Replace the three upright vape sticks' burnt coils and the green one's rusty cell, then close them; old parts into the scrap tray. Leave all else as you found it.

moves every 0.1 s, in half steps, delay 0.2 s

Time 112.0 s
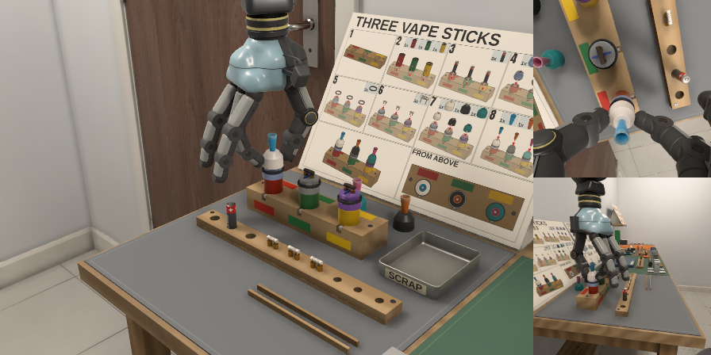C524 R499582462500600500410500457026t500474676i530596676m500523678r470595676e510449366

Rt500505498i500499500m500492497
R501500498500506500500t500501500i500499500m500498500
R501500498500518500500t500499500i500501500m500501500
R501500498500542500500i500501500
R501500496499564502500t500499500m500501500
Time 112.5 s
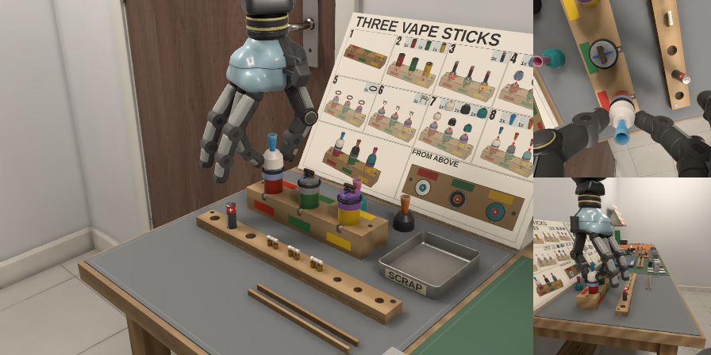C524 R499582462500600500408500460028t500473676i530594676m500524678r470595676e509449367

R499498497499580502500t500499500
R501498498500588500500t500496500i500502499m500504500r500502499
R498498499500592500500t500494500i500513493m500507500r500513494
R498498499500594500500i500517490m500506500r500517491e463476518
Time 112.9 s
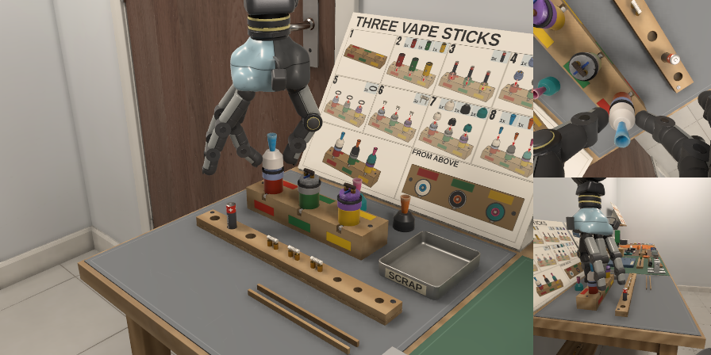C524 R499582462500600500401500510031t500472676i530596676m500526678r470595676e502443370

R501498498500594500500i500519488m500503500r500519488
R501498498500594500500i500516489r500516489
R500500500500594500500i500512491r500512491
R500500500500594500500i500507494r500508494
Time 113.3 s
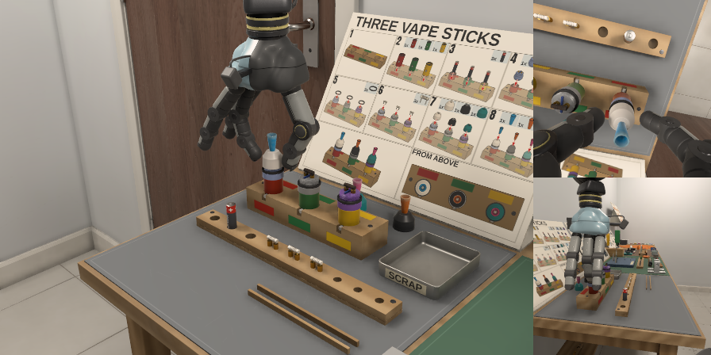C524 R499582462500600500432500573042t500466676i530615665m500532678r470613666e493438374

R500500500500594500500
R501498498500594500500r500502498
R498498499500596500500i500504497
R500500500500598500500
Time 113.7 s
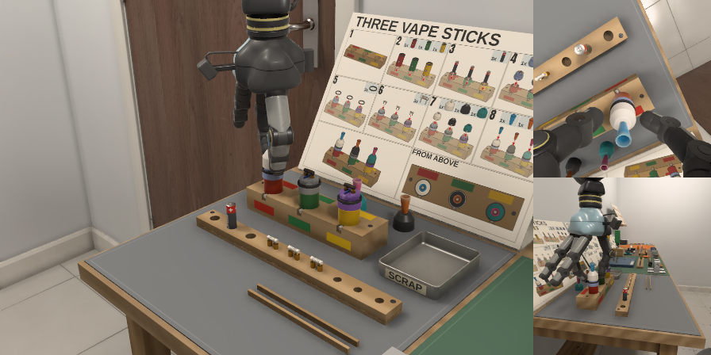C524 R499582462500600500498500600042t500466676i530622660m500532678r470624657e483434378

R500500500500598500500i500503497r500501499e465492519
R501500498500598500500i500501499
R501500498500598500500
R497498501500598500500
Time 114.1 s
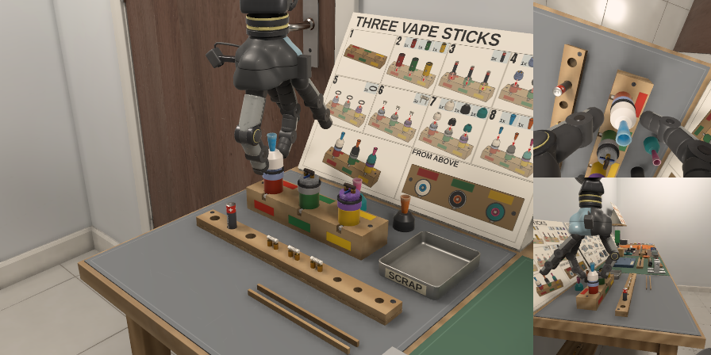C524 R499582462500600500567500574042t500466676i530625657m500532678r470624657e475432383

R499498502500598500500
R500500500500596500500t500503500m500498500
R501500498500590500500t500506500m500495500
R501500498501576498500m500495500
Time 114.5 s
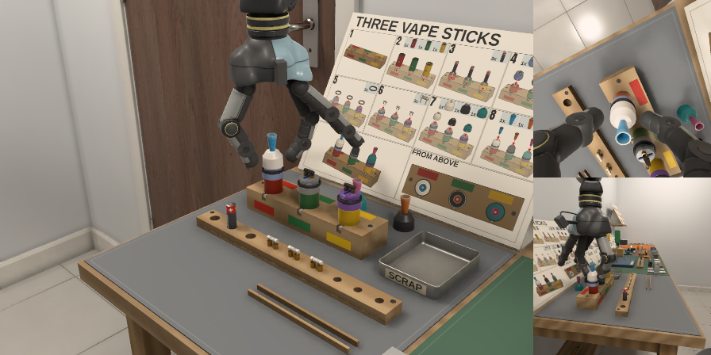C524 R499581462500600500600500508042t500466676i530625657m500532678r470624657e466431388

R500500500501550498500t500506500m500495500
R500500500500524500500t500506500m500495500
R501500498500502500500m500495500
R501500498500480500500t500503499i500498501m500496499r500499501
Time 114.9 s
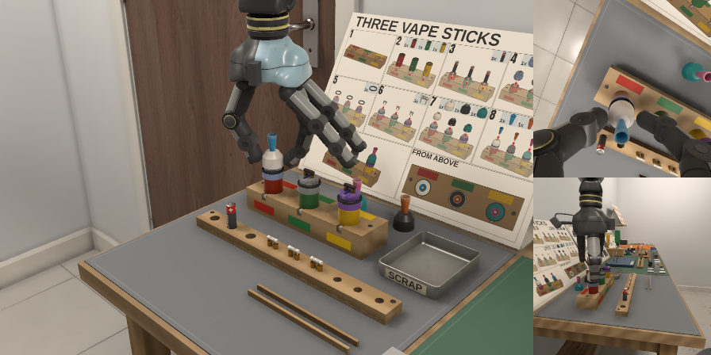C524 R499581462500600500592500460031t500472676i530625657m500526678r470625657e460431390

R500500500500446500500t500506498i500493506m500492497r500493506
R502500501498420499500t500509496i500493506m500487495
R500500500500406500500t500508497i500492506r500492506e543504478
R499500502500402500500t500510497i500492506m500487496r500492506
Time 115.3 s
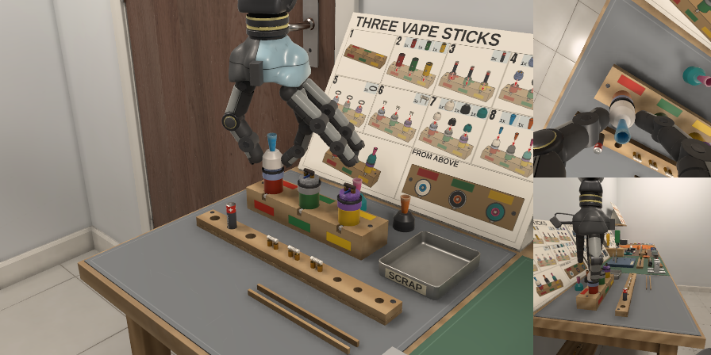C524 R499582462500600500599500486027t500474676i530621660m500524678r470621660e464431388

R500498500500402500500i500492506r500492506
R499498502500402500500i500492505r500492505
R499498502500402500500i500492505r500492505
R499500502499402502500t500508498i500492505r500492505
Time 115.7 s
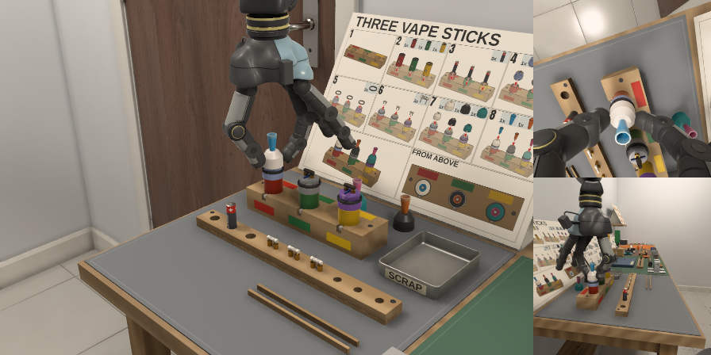C524 R499582462501600500583500556026t500475676i530612667m500524678r470612667e473432383

R497500501499400502500i500492505r500492505e550512476
R497500501500400500500i500492504r500492505
R497500501500402500500
R497500501500404500500i500495502
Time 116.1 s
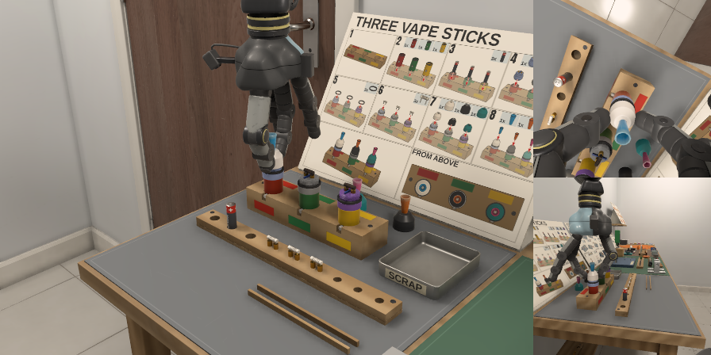C524 R499582462500600500521500598026t500475676i530602673m500524678r470602673e483434379

R496500500499406502500
R496500500499406502500
R496500499500406500500e547522478
R496500499500406500500
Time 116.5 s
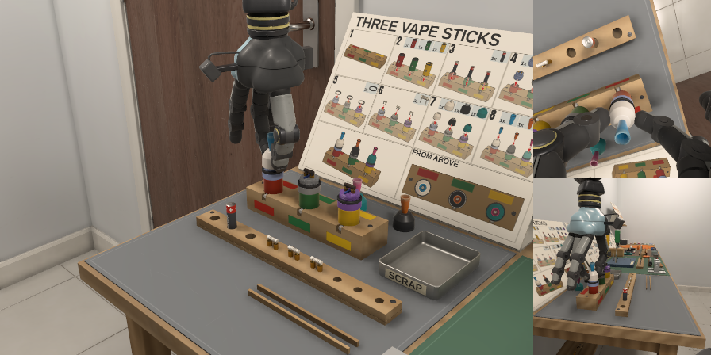C524 R499581462500600500450500586026t500474676i530596675m500524678r470598676e492438374

R496500499500406500500
R496500499500406500500
R498500499500408500500
R498500499500412500500
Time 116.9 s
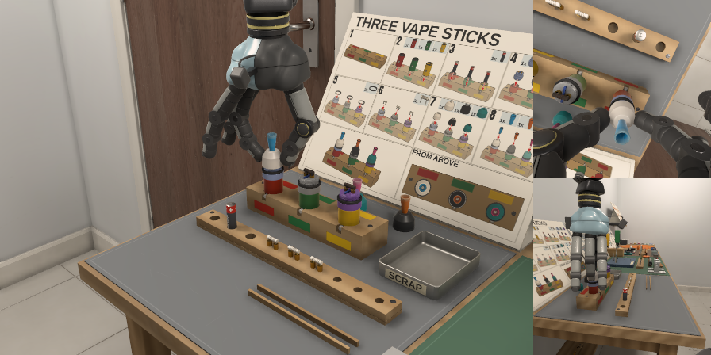C524 R499581462501600500405501531026t500474676i530596676m500523678r470598676e501443370

R500500500500420500500
R499502497500432500500e533528487
R500500500500462500500
R500498500500488500500
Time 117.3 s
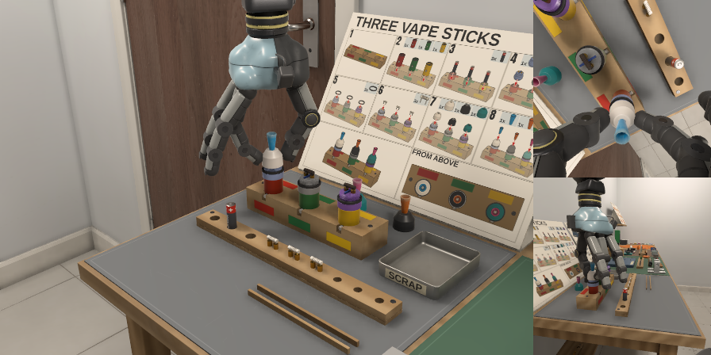C524 R499581462500600500405500468026t500474676i530596676m500523678r470598676e509448366

hold
hold
hold
hold
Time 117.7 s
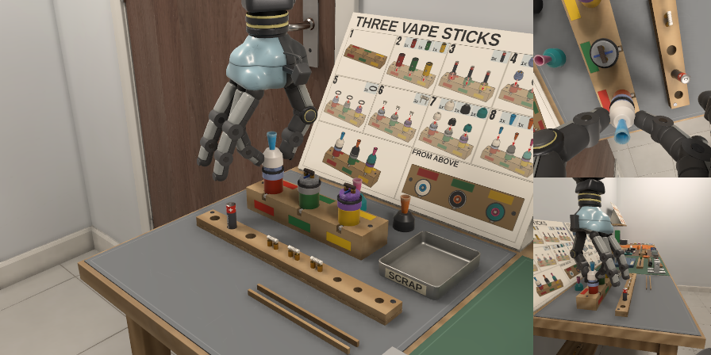C524 R499581462500600500410500457026t500474676i530596676m500523678r470598676e510449366

R500484500
R502470501500504500500
R508460507500520500500
R520462516497540501500
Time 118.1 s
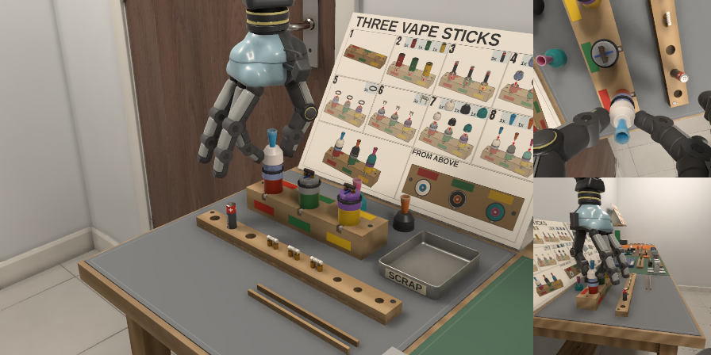C524 R499578463500600501409500459026t500474676i530596676m500523678r470598676e509447365

R534492528497564501500
R543528538500584500500
R546548541500592500500e491528550
R544550541500592500500e493534551
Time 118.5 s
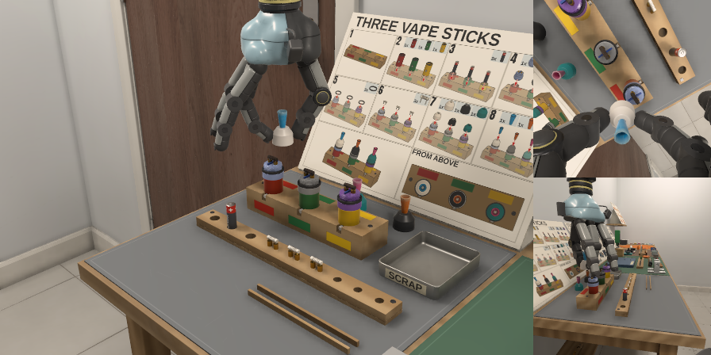C524 R506576468500600500400500503026t500474676i530596676m500523678r470598676e505447370

R542562536500586500500e494538555
R537574531501574498500e496544554
R524578522501550498500
R513570509501526498500
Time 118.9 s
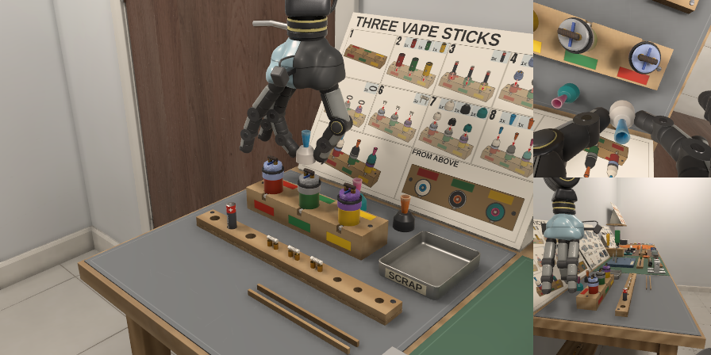C524 R515590477499600499422500563026t500474676i530596676m500523678r470598676e504456382

R506550502
R500530500
R498512499
hold
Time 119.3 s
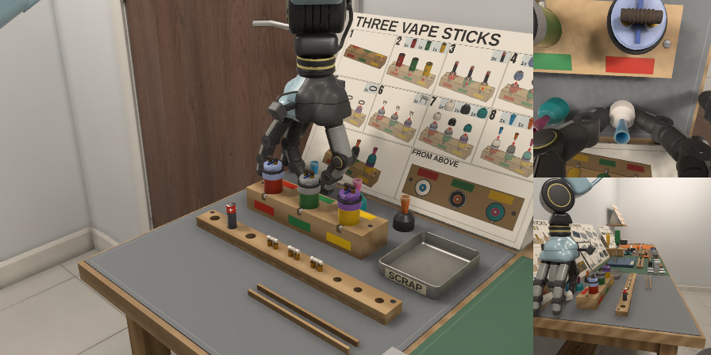C524 R516601478500600499430500572026t500474676i530596676m500523678r470598676e505462387

hold
R500502500t500507497i500499501m500491497r500500499
R502502501t500502499i500499500m500497499r500500499
Rt500499500i500500499m500501500r500501500
Ri500501500r500501500
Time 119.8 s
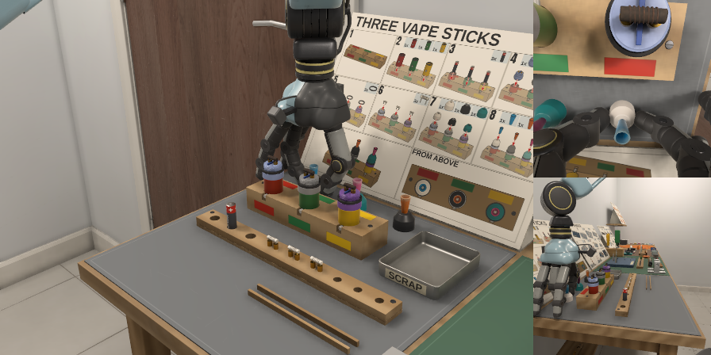C524 R516602478500600500430500572026t500474676i530596676m500524678r470597676e505463387

Rt500499500i500501500
R500498500t500499500m500501500
R500484500t500496500m500503500
R499464497t500492500i500509495m500507500r500509495
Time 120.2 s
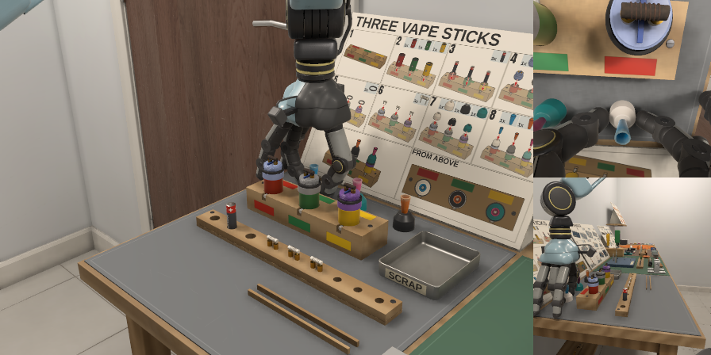C524 R517602478500600500430500571030t500473676i530596676m500526678r470598675e505463387

R497436497t500494500i500517491m500505500r500516490
R490418492t500500499i500517490m500499500r500520487
R467426470t500503500i500516489m500497500r500515490
R443442448500500500500t500502500i500514489m500498500r500512490
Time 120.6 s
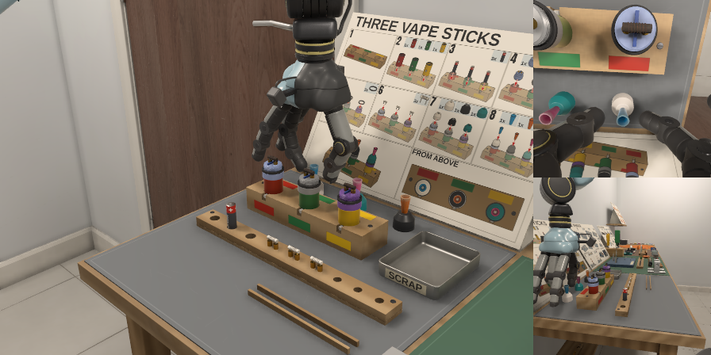C524 R516589477500600500430500572040t500467676i530610668m500530678r470612667e503455383

R433448440t500505500m500497500
R437454441t500502499i500505496m500496499
R455476457t500505499i500497502m500491498r500502498e483462468
R473498475t500502500i500501499m500498500r500505496
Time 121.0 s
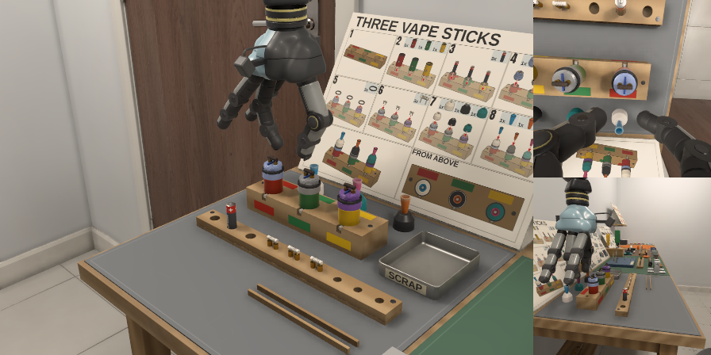C524 R503578465501600501430500571032t500471676i530624658m500526678r470620661e494439373

R489506489t500502500i500501499m500498500
Rt500505499i500498502m500494499r500502498
Rt500499500i500502499m500501500r500504497
R500500500t500500501m500503501r500504496
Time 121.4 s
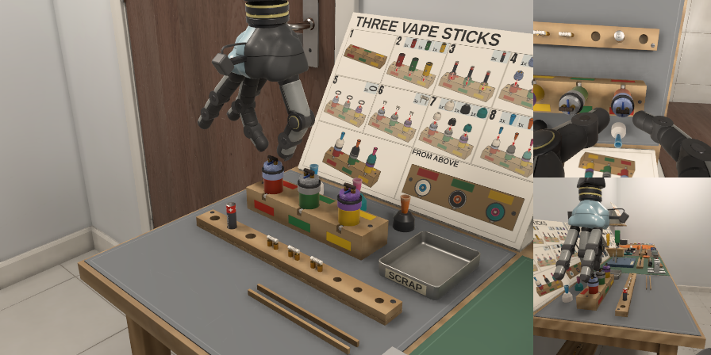C524 R499577462500600500430500572024t500474675i530623658m500522677r470621660e494437371

Rt500499501r500505496
Rm500502501r500504496
Rr500503497
R500502500r500501499
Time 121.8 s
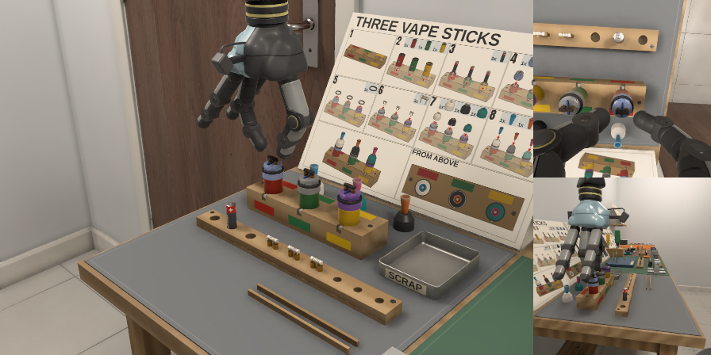C524 R499577462500600500430500572027t500474676i530623658m500524678r470624658e494437371

hold
hold
hold
R500508500
R499518502
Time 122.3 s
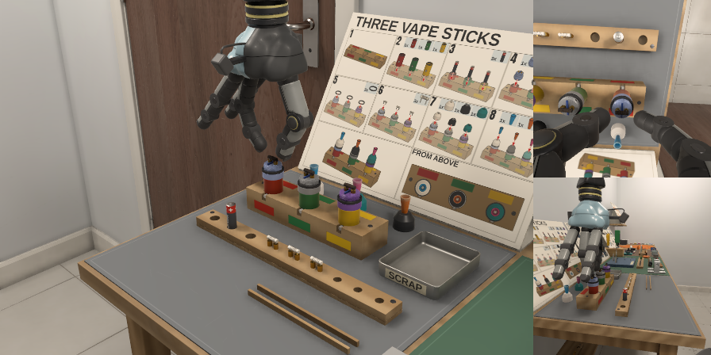C524 R499578462500600500430500572027t500474676i530623658m500524678r470625657e494437371

R499522502
R499516502t500502500m500498500
R500508500t500505500m500495500
Rt500505500m500495500
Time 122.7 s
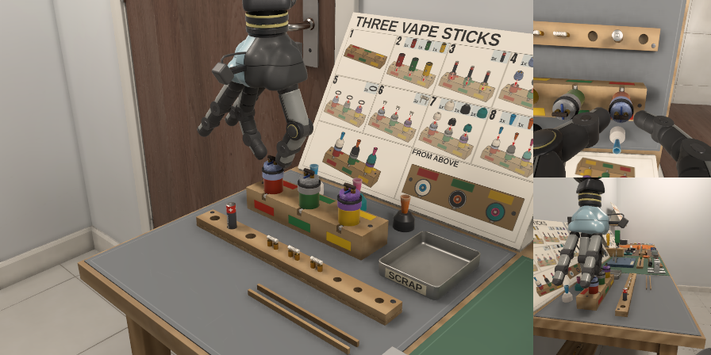C524 R499582462500600500430500572026t500474676i530623658m500524678r470625657e495439373

Rt500505500m500495500
Rt500505500m500495500
R500500500t500501500m500499500
Rt500503499i500499500m500495498r500497502
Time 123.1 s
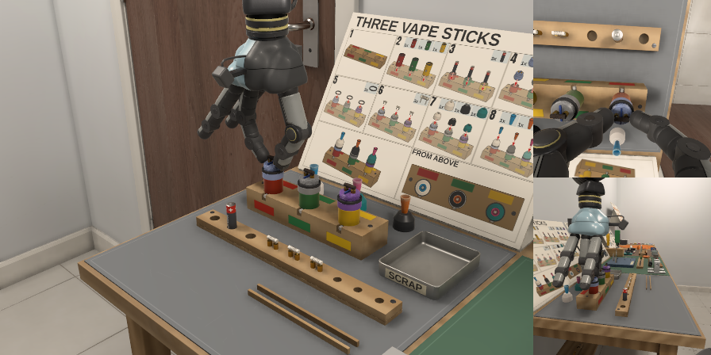C524 R499582462500600500430500572016t500479676i530623658m500518678r470625657e495439373

Rt500505497i500495504m500492496r500493506
Ri500492507r500493506
Rt500506498i500493506m500491497r500492506
Ri500494504m500492498r500492506
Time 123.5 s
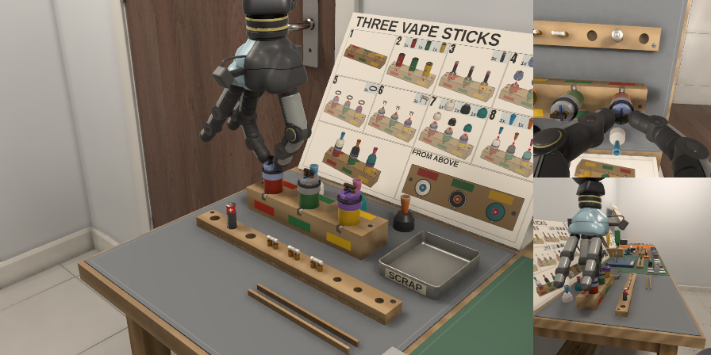C524 R499582462500600500430500572014t500480675i530616665m500517677r470619662e495439373

Ri500495504r500492506
R500498500r500492505
R500490500i500500499r500492505
R501478498r500492505
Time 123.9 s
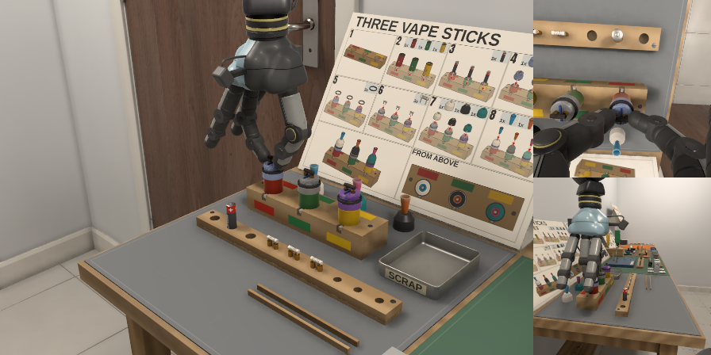C524 R499582462500600500430500572014t500480676i530608670m500517678r470610669e495439373

R513462490502490501500i500497502r500492505
R526456478501478503500i500492504r500493504
R551474457501458503500
R571494444501442503500i500496502m500491497r500498500
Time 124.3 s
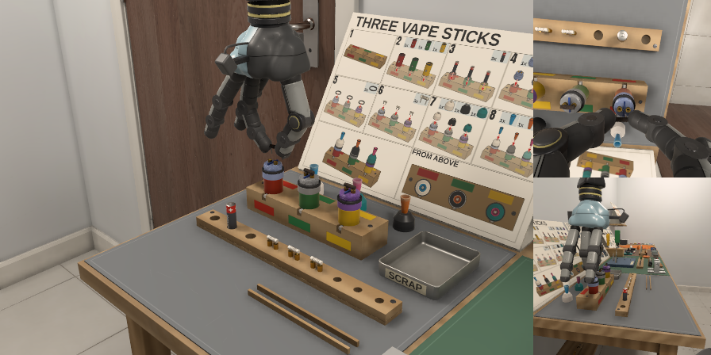C524 R501575460500600501425499566014t500480676i530605672m500517678r470600674e495436368

R581504435501434503500i500495502r500499500
R582506433502432505500i500495502r500498501
R579508434500432504500i500496502r500497501
R582506433501432503500i500497501e561536425
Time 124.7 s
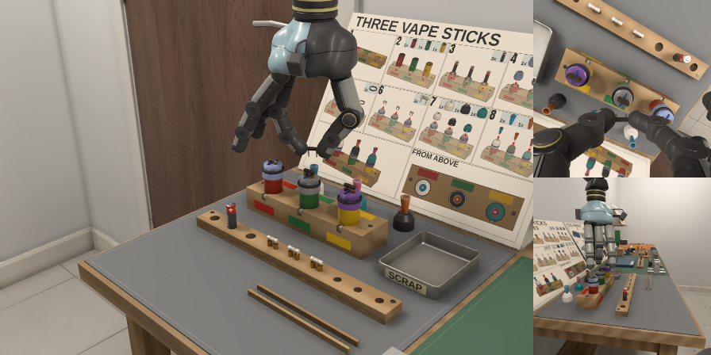C524 R517575447497600501403496523014t500480676i530597675m500517678r470598675e507439352

R581506435501432503500e559540426
R581508435499434504500e551542434
R578516438497434503500e548544443
R572526442497438501500e545548451
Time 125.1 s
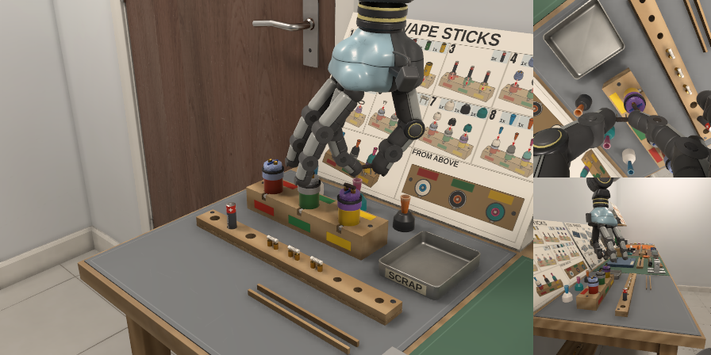C524 R535576432494600499404493472014t500480676i530594676m500517678r470595676e520447336

R556552455497454501500e539550472
R534574472499470502500
R515570489500486500500
R504550495
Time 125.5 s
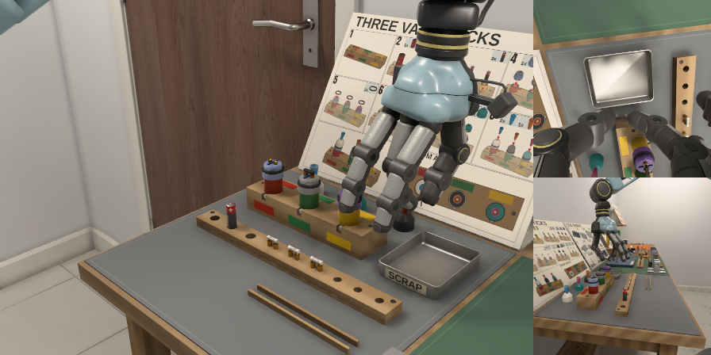C524 R547586422492600495421491440014t500480676i530594676m500517678r470595676e529459329

R498524499499500497500
R499508502
R500500500
hold
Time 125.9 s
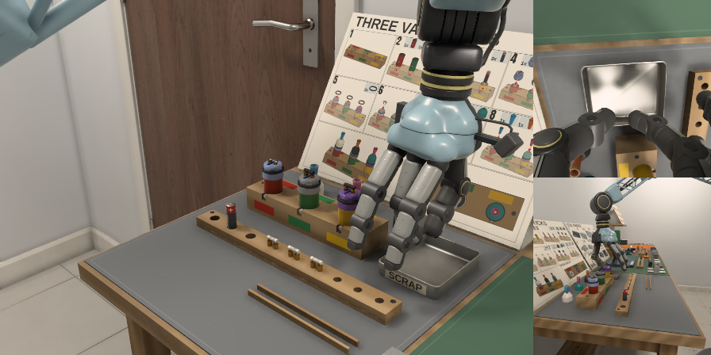C524 R548593422493600495422491438014t500480676i530594676m500517678r470595676e531462330

R500502500
R500514500
R501526498
R503530499
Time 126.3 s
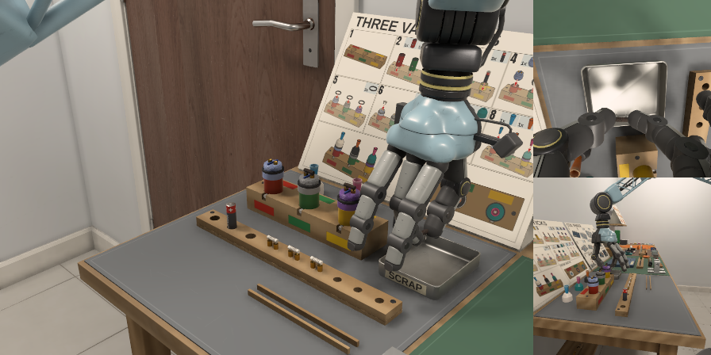C524 R548595422493600495422491438014t500480676i530594676m500517678r470595676e531463331

R501526498
R500514500
R500504500
hold
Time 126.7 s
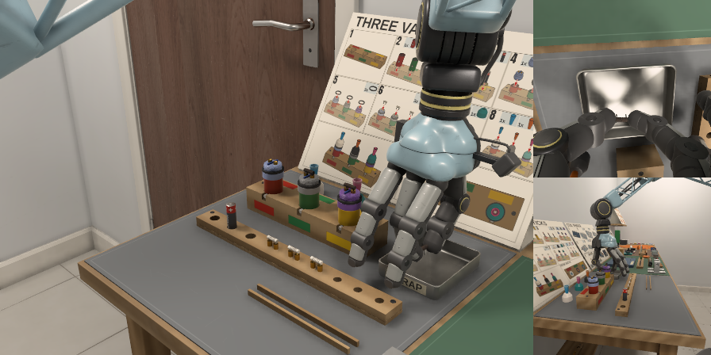C524 R548600421493600495422491438014t500480676i530594676m500517678r470595676e532466332

hold
Rt500503499m500495498
R500502500t500499500m500499500
Rm500501500
Rt500499500
Rt500499500m500501500
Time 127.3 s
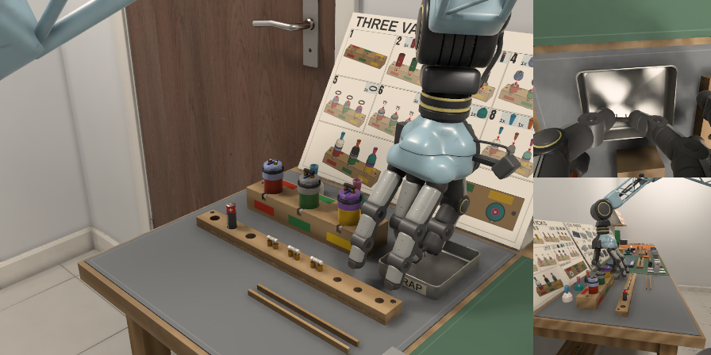C524 R548600421493600495422491438016t500479676i530594676m500518678r470595676e532466332

R500496500t500499500m500501500
R500482500t500496500m500504500
R498462499t500497500m500503500
R494434500t500498500i500513494m500503500r500512494e485468479
R484416502t500501500i500517491m500500499r500517491
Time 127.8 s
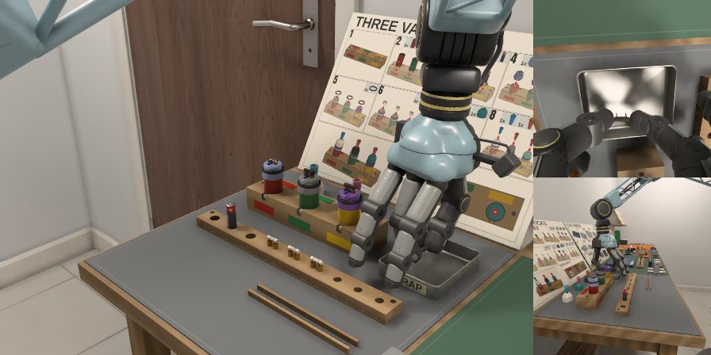C524 R548598421493600495422491438021t500477676i530594676m500521678r470595676e531463331

R455422504503496499500i500517490m500499500r500517490
R425440510503494499500i500520485m500498500r500521485
R407464513501494496500t500502499i500515489m500497499r500514489
R398482514503494497500t500505499i500505497m500493498r500504497
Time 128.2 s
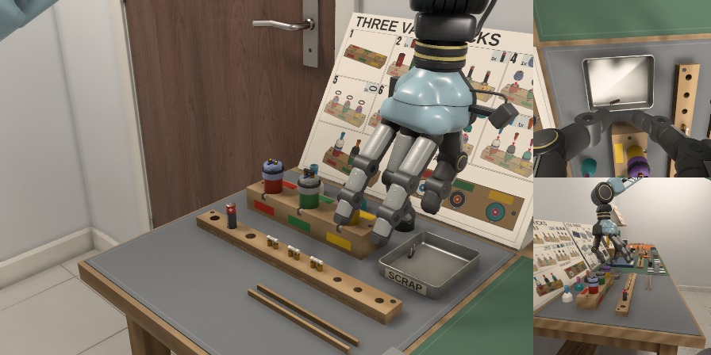C524 R541582422494600496423493437022t500477676i530611667m500521678r470611667e524452328

R394490515503494499500t500503500i500504497m500498500r500503497
R394492515503494499500t500501500i500500499m500498500r500502499
R394496515503494497500t500499501i500503497m500501501r500504497e471470525
R398506514503494497500i500502498e474478529
